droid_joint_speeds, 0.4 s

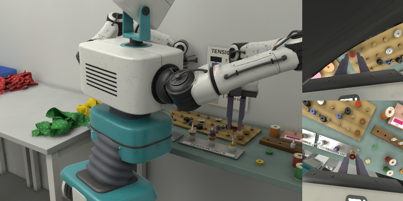R joints 127 51 -119 129 -71 77 -137, 342 -199 102, 0 0 -100, 45 -89 0, 24. L joints 114 38 -122 99 -73 71 -134, 476 201 44, 0 -1 -100, -12 -99 1, 33. Torso joints 317. Base. Camera -616 -873 585, 62 72 -33, 76 -65 0

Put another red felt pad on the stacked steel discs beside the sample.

[-0.07, 0.01, -0.04, 0.05, -0.11, -0.06, 0.05, 0.86, -0.08, -0.03, -0.02, -0.03, -0.04, -0.04, 0.00, 0.86, 0.000, 0.000, 0.000, 0.000]
